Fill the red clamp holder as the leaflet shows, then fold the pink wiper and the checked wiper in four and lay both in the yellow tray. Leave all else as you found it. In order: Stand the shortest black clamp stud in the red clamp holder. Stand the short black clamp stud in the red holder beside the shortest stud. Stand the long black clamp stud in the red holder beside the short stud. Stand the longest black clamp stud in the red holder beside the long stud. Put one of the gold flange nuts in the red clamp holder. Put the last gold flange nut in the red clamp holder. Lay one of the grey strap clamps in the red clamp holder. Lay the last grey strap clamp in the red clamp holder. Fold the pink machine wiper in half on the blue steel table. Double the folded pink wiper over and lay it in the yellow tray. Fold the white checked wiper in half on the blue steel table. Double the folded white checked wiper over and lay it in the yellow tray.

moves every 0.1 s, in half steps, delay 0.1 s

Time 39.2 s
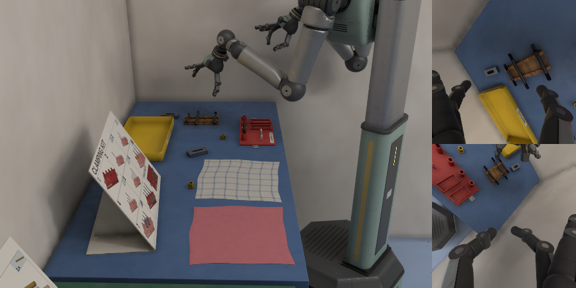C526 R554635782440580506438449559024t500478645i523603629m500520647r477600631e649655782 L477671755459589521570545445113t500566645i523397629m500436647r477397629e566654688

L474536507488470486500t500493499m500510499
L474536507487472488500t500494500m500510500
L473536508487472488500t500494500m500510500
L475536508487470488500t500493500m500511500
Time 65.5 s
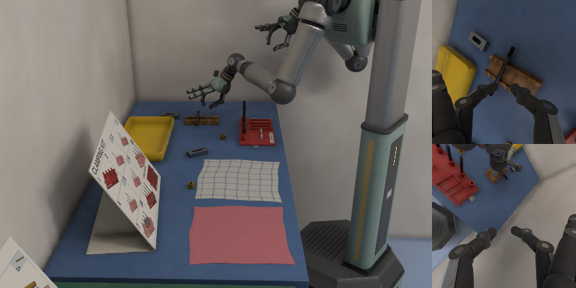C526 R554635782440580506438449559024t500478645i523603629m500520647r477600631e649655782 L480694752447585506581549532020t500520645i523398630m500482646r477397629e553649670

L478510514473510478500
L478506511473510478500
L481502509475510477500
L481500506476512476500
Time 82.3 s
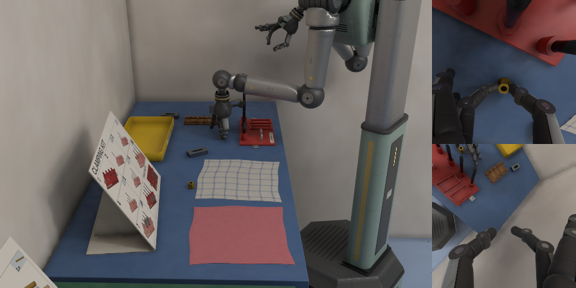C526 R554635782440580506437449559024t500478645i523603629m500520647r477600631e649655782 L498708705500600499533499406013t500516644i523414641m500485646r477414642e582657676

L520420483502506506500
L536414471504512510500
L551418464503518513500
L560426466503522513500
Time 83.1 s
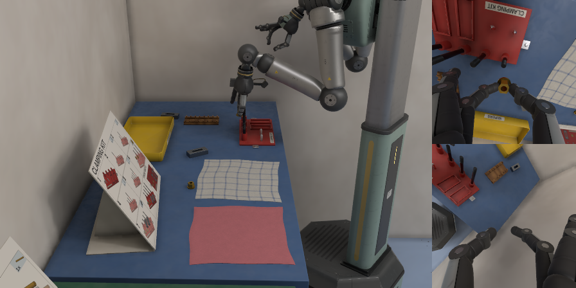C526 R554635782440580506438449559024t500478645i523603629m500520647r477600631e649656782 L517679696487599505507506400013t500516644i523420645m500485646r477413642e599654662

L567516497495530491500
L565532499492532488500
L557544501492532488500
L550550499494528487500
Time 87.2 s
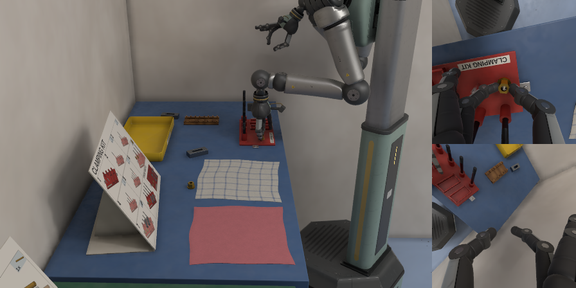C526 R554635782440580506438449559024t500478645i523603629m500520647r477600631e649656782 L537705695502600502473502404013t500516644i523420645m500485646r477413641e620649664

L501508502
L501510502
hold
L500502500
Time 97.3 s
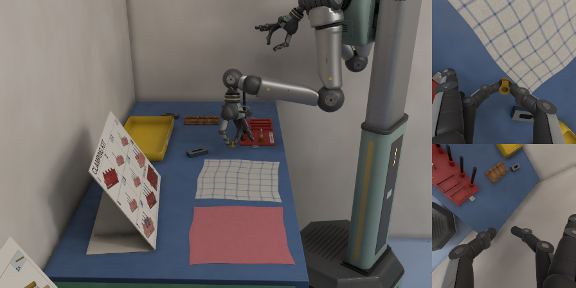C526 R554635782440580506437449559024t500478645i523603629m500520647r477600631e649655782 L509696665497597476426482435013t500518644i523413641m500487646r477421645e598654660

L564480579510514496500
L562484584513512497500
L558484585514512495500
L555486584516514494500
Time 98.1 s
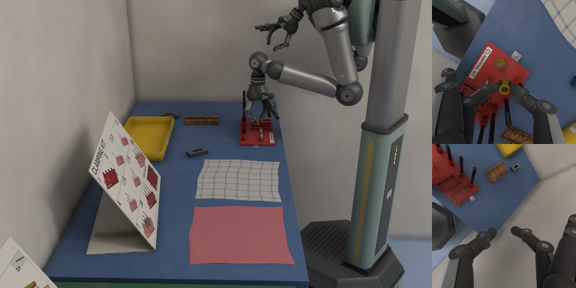C526 R554635782440580506438449559024t500478645i523603629m500520647r477600631e649655782 L533690701498600495414496449013t500518644i523413641m500487646r477421645e615652670

L517522525
L508532509503502500500
L503522500
L502506499
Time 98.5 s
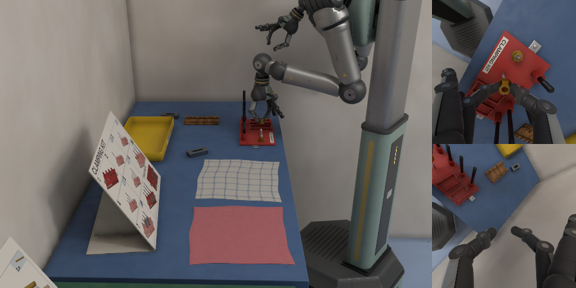C526 R554635782440580506438449559024t500478645i523603629m500520647r477600631e649655782 L538694708500600500412500452013t500518644i523413641m500487646r477421645e618651671

hold
hold
hold
L502502499
L503506500500500497500
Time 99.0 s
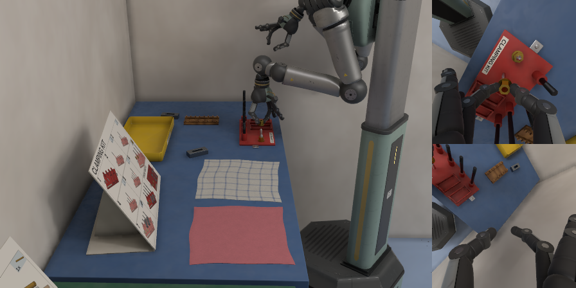C526 R554635782440580506438449559024t500478645i523603629m500520647r477600631e649655782 L538695708500600500412500452013t500518644i523413641m500487646r477421645e619651671

L503508500
L501508502
L500508500499500498500
L502508499
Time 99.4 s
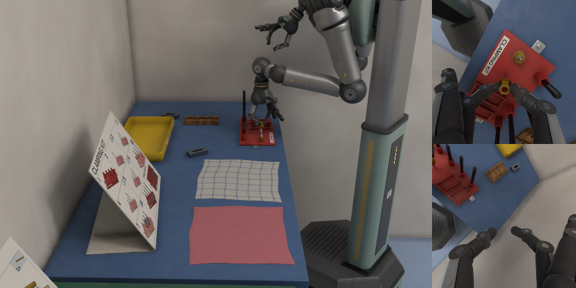C526 R554635782440580506438449559024t500478645i523603629m500520647r477600631e649655782 L538697709501600500412501452013t500518644i523413641m500487646r477421645e619651671

L502510499500500497500
L503510500
L503506500
L503506500
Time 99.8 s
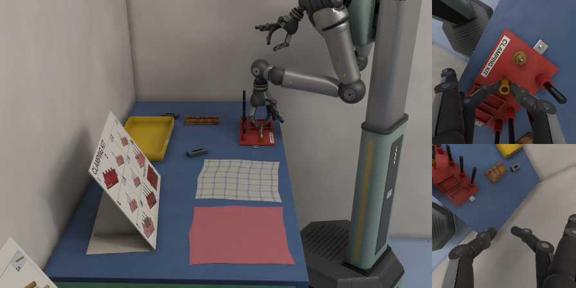C526 R554635782440580506438449559024t500478645i523603629m500520647r477600631e649655782 L538699709503600500412503452013t500518644i523413641m500487646r477421645e618651672

L502506499
L502506499
L502508499
L502510499
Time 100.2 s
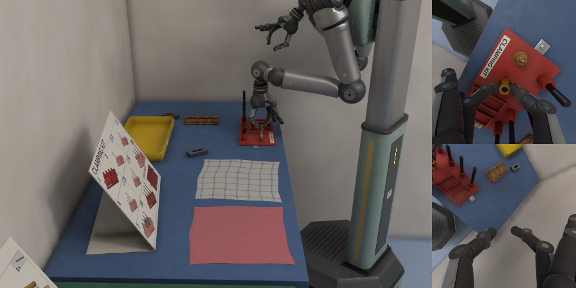C526 R554635782440580506438449559024t500478645i523603629m500520647r477600631e649655782 L538701709503600500412503452013t500518644i523413641m500487646r477421645e618651672

L503510500
L503510500
L502510499
L502510499
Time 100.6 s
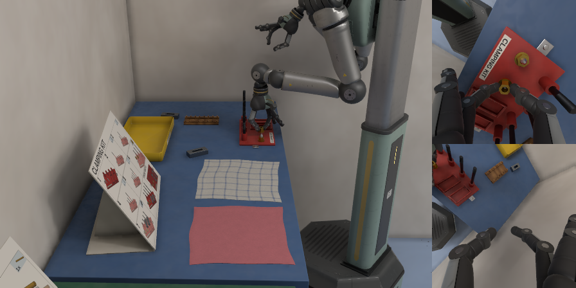C526 R554635782440580506438449559024t500478645i523603629m500520647r477600631e649655782 L538704709503600500412503452013t500518644i523413641m500487646r477421645e618651671

L502510499
L503508500
L503508500
L502510499
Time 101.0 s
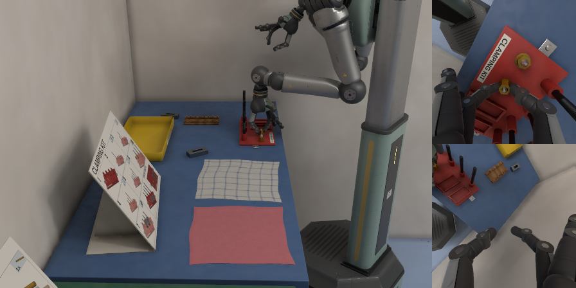C526 R554635782440580506438449559024t500478645i523603629m500520647r477600631e649655782 L538706709503600500412503452013t500518644i523413641m500487646r477421645e618651671

L502510499
hold
L502498499
hold
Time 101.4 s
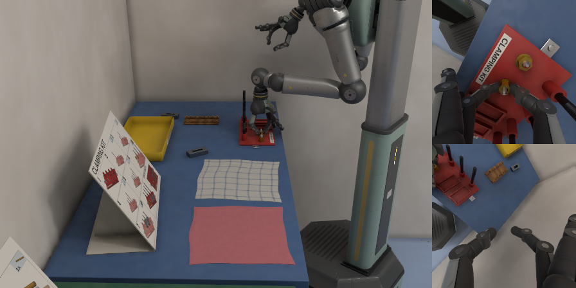C526 R554635782440580506438449559024t500478645i523603629m500520647r477600631e649655782 L538708708503600500412503452013t500518644i523413641m500487646r477421645e618651671

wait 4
Lt500490496i500499499m500517493
L501498502t500497499i500499500m500505498
Lt500501500m500499500
Li500499499
Lt500501500
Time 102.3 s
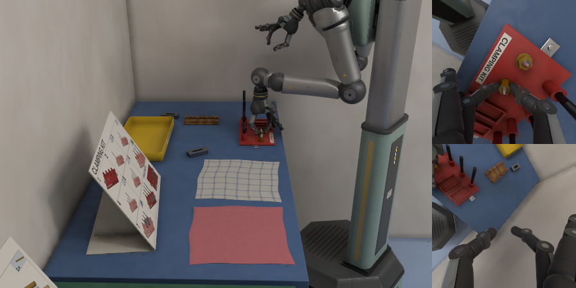C526 R554635782440580506438449559024t500478645i523603629m500520647r477600631e649655782 L538707709503600500412503452015t500518644i523414642m500485647r477421645e618651671

Lt500501500i500501501m500500499
Lt500504500i500502502m500497500
Lt500507500i500494496m500492500r500491495
Li500491494r500486492
Lt500504500m500495500r500486492
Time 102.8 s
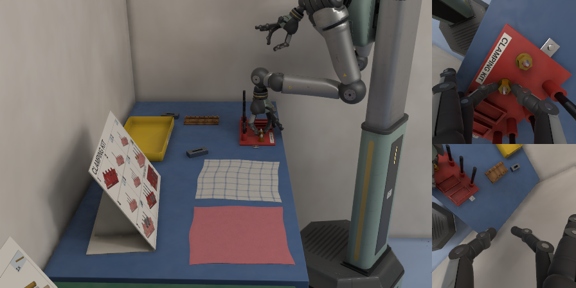C526 R554635782440580506438449559024t500478645i523603629m500520647r477600631e649655782 L538707709503600500412503452022t500522644i523413642m500482647r477420644e618651671

Lt500500501i500493494r500487491
Lt500499500r500491493
L502498499i500496496
hold
L502492499i500495496
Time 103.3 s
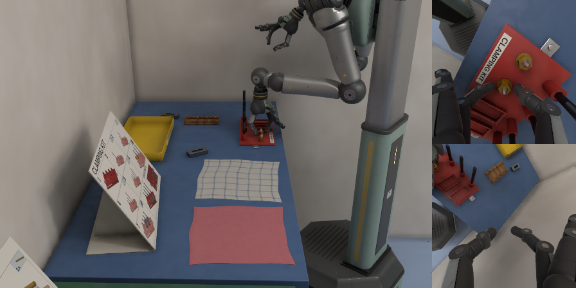C526 R554635782440580506438449559024t500478645i523603629m500520647r477600631e649655782 L538707709503600500412503452030t500525645i523406637m500477647r477404635e618651671

L502476499r500496497
L503458500
L503446500r500496496
L502442499i500496497r500496497e492502497
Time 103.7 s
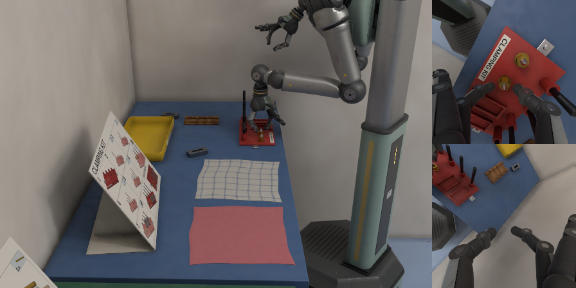C526 R554635782440580506438449559024t500478645i523603629m500520647r477600631e649655782 L538703709503600500412503452030t500525645i523404635m500477647r477401632e618651672

L502450499500500503500e490502482
L502464499501500504500i500496497e495500483
L502480499i500496496
L502492499501500502500i500496497
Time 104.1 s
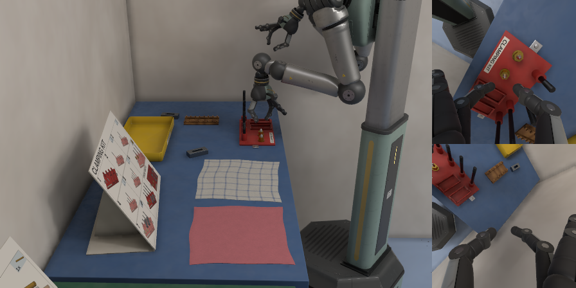C526 R554635782440580506437449559024t500478645i523603629m500520647r477600631e649655782 L538692709501600501412501452030t500525645i523401633m500477647r477398629e617651670

Li500496496
L503500500
Li500498498
hold
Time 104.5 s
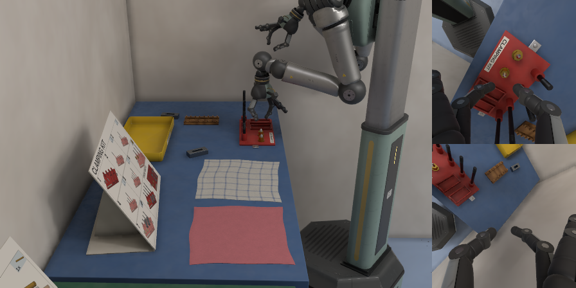C526 R554635782440580506438449559024t500478645i523603629m500520647r477600631e649655782 L538691709500600501412501452030t500525645i523398630m500477647r477398629e618651670

L502500499
hold
L502500499
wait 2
Lt500501501i500501501
Lt500509503i500505504m500492502r500504503
Lt500524505i500514510m500474504r500514510
Lt500538503i500522515m500463503r500522515
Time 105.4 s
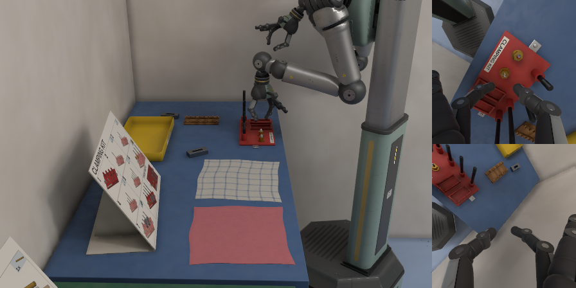C526 R554635782440580506438449559024t500478645i523603629m500520647r477600631e649655782 L538692708500600501412501452033t500526645i523398630m500476647r477398630e618651670

Lt500542499i500524514m500463499r500524514
Lt500530496m500471496
Lt500517496m500483496
Lt500511496
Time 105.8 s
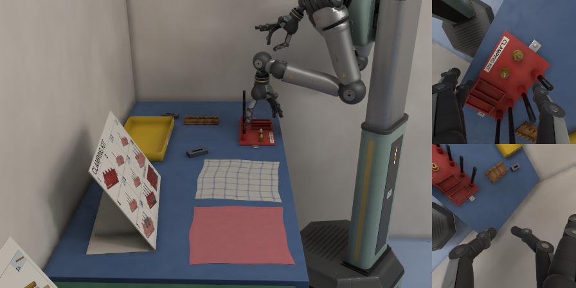C526 R554635782440580506438449559024t500478645i523603629m500520647r477600631e649655782 L538692708500600501412501452114t500566649i523422645m500435649r477423645e618651670

hold
Lt500504498
hold
L497498503500498500500t500500499i500502500m500501500r500502500
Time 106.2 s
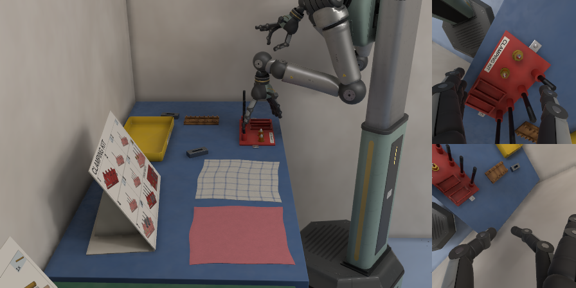C526 R554635782440580506438449559024t500478645i523603629m500520647r477600631e649655782 L538691709500600501412501452126t500574646i523426647m500427647r477426647e618651670

L485490519503492503500t500497499i500506500m500505500r500506500
L471482536507486505500t500493500i500509500m500508500r500509500
L460472551510482505500t500491500i500510500m500510500r500510500
L453466562511478506500t500490500i500510500m500510500r500510500
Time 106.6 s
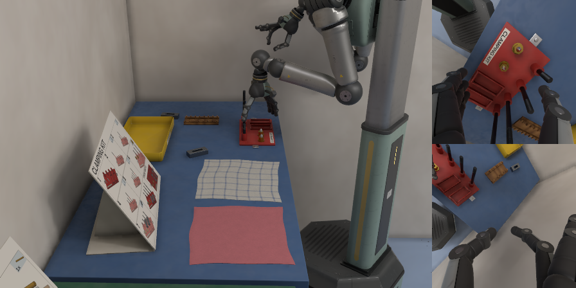C526 R554635782440580506438449559024t500478645i523603629m500520647r477600631e649655782 L534690713498600504415500447121t500570645i523432647m500432647r477432647e614652672

L452460563512476508500t500492499i500510499m500510499r500510499
L453458562511476506500t500493499i500511499m500510499r500511499
L458458558511478506500t500494500i500511500m500510500r500511500
L461458550511480506500t500493500i500511500m500510500r500511500
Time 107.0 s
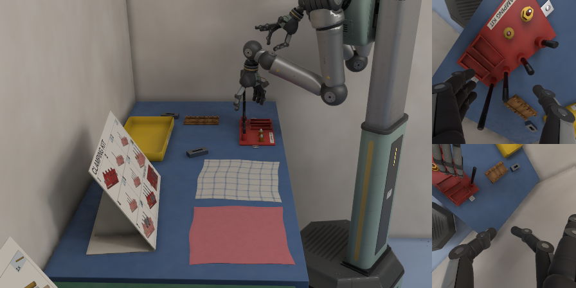C526 R554635782440580506438449559024t500478645i523603629m500520647r477600631e649655782 L523682727493599511426502433098t500560645i523445646m500445647r477445646e602656679

L472466538508484503500t500493500i500511500m500511500r500511500
L483476526505490503500t500491500i500512500m500512500r500511500
L492488512t500491500i500512500m500512500r500511500
Lt500490500i500511500m500512500r500511500
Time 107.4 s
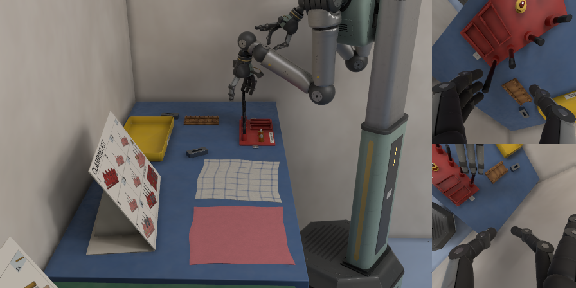C526 R554635782440580506438449559024t500478645i523603629m500520647r477600631e649655782 L516674736488598516435504425078t500553645i523458646m500457647r477458646e593657685

Lt500490500i500505500m500505500r500505500
Lt500490500i500504500m500499500r500505500
Lt500491500
Lt500490500
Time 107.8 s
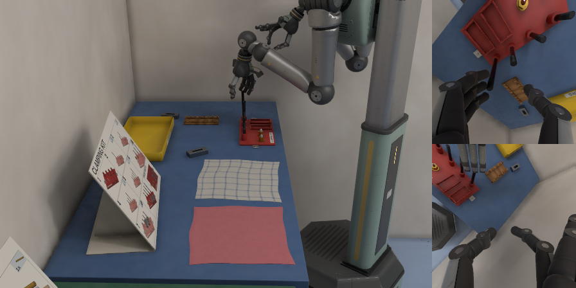C526 R554635782440580506438449559024t500478645i523603629m500520647r477600631e649655782 L516674736487598516435504425062t500543645i523467646m500462647r477466647e593657685

L502498499t500499500m500503500r500501500
Lt500496498i500503499m500506499r500503499
Lt500491498i500506499m500509499r500506499
Lt500488497i500507499m500510499r500507499
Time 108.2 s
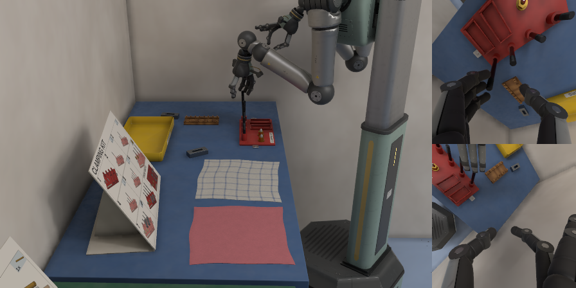C526 R554635782440580506438449559024t500478645i523603629m500520647r477600631e649655782 L516674736487598516435504425057t500537645i523469646m500462647r477469646e593657685

Lt500487498i500510499m500514499r500509499
Lt500502501i500497501m500505500r500496501
Li500494501m500505500
Lm500505500
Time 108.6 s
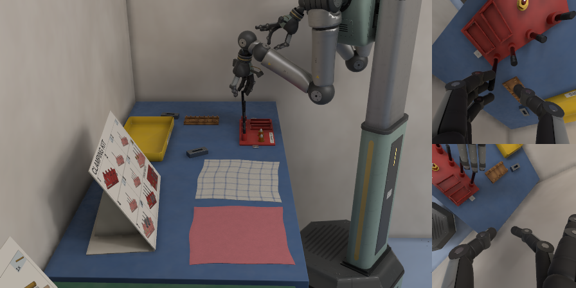C526 R554635782440580506438449559024t500478645i523603629m500520647r477600631e649655782 L516674736487598516434504425042t500526643i523477645m500465647r477476646e593657685

Lm500507499
L500498497500498500500
Lm500509499
L502498499t500503500i500497500m500507499r500497500
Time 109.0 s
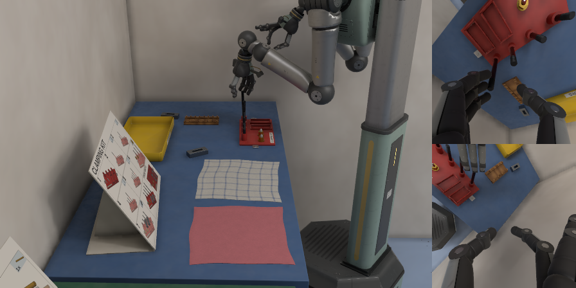C526 R554635782440580506438449559024t500478645i523603629m500520647r477600631e649655782 L516674736487598516435504424049t500532645i523470646m500465647r477469647e593657685

L505494503t500506500i500494500m500503499r500494500
L507486505501500502500t500510500i500490500m500498499r500491500
L504476502503500503500t500510500i500491500m500494499r500491500
L500468500504500505500t500501500i500499500m500499500r500499500
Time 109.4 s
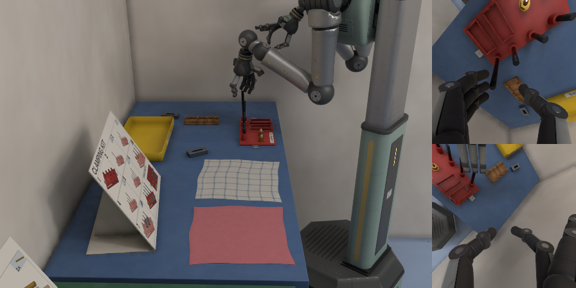C526 R554635782440580506438449559024t500478645i523603629m500520647r477600631e649655782 L517673737487598516435504424052t500536645i523465646m500467646r477465647e592657685

L494466502505498506500t500500501i500501500m500498500r500501500
L487470506505494506500t500499500m500499500r500501500
L470484508503492503500
L448498508500488500500
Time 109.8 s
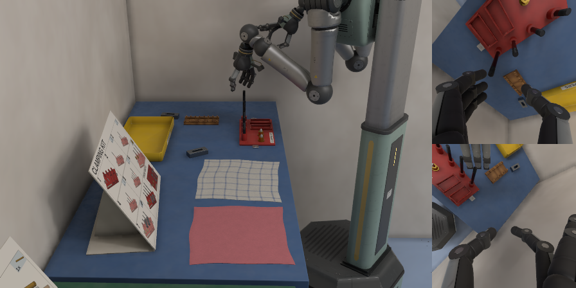C526 R554635782440580506438449559024t500478645i523603629m500520647r477600631e649655782 L515666738483597519436504423058t500540645i523462646m500463646r477462647e591657686

L429510509499484496500
L418520513498480494500t500498500i500502500m500502500r500502500
L417532514498478494500t500495500i500505500m500505500r500505500
L420540512499478496500
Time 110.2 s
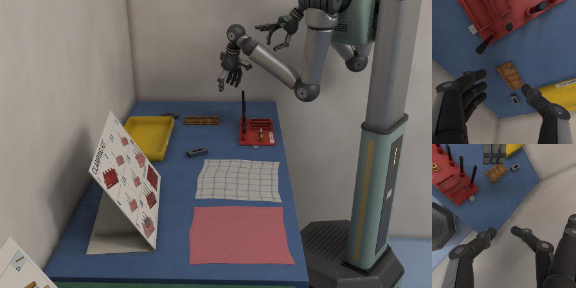C526 R554635782440580506438449559024t500478645i523603629m500520647r477600631e649655782 L500668740484597517446505416059t500540645i523462646m500463646r477462647e578656691

L426548509500478497500t500495500i500505500m500505500r500505500
L431552510500478500500t500498500i500501500m500501500r500501500
L437550510501478502500t500493499i500504500m500503500r500504500
L444544509501482502500t500499500i500501500m500500501r500501500
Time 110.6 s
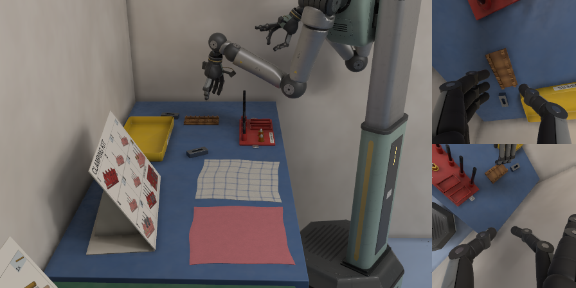C526 R554635782440580506438449559024t500478645i523603629m500520647r477600631e650655782 L483679743484598513461506408049t500535645i523467647m500468646r477467647e567653695

L459532504501486502500t500494499i500503500m500503500r500504499
L473520502500490503500t500500501i500501500m500501500r500501500
L489508502
Lt500502500
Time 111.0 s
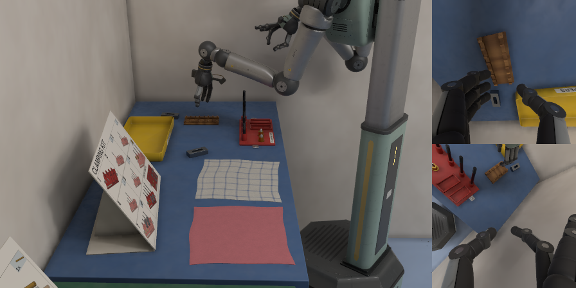C526 R554635782440580506437449559024t500478645i523603629m500520647r477600631e650655782 L473687744483598512472506404044t500531644i523469647m500469647r477470646e561651696

Lt500501500
hold
hold
hold
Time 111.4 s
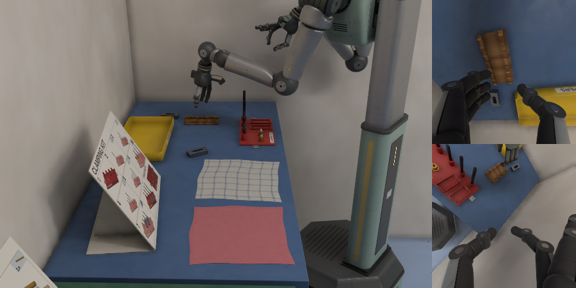C526 R554635782440580506437449559024t500478645i523603629m500520647r477600631e650655782 L472687745482598512472506404045t500532645i523469647m500469646r477469647e561651696

hold
hold
B504503496
B514512485
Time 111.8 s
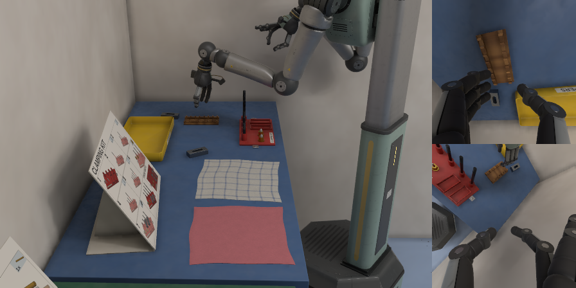C526 R554635782440580506438449559024t500478645i523603629m500520647r477600631e650655782 L472687745482598512472506404045t500532645i523469647m500469646r477469647e561651696

B526522473
B534527467
B533526468
B525520476
